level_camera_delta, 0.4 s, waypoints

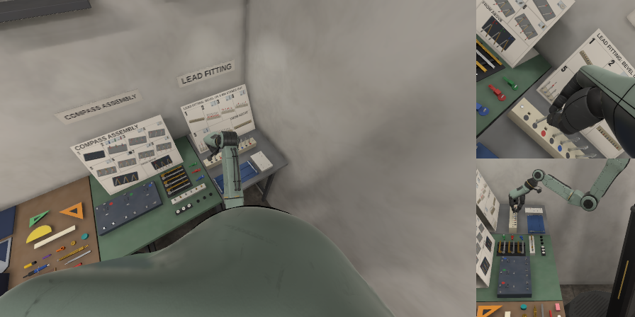R -132 758 553, 1 100 10, -64 -7 76, 0, tips 19 46 148, 22 65 150, 8 54 76, -13 52 67. Base. Head 14 56. Camera 1689, 0 83 56, 100 0 0

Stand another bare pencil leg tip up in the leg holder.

R509501505500558499501t502510497i502490497m500499501r500499501 B500500500
